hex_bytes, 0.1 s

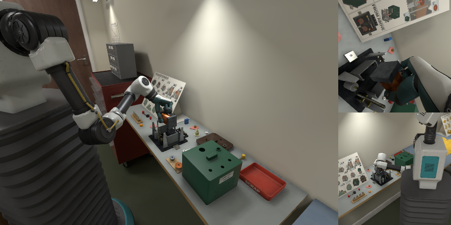R -24 404 740, 25 87 -43, 75 10 65, 29, tips 19 17 124, 17 78 126, 6 45 62, -10 43 56, -22 42 50. Base. Camera 1333, -1 44 90, 100 3 0

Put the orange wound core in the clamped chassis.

82D7FC83C800800800D92800800800800800800800800800800800800800800800800800800
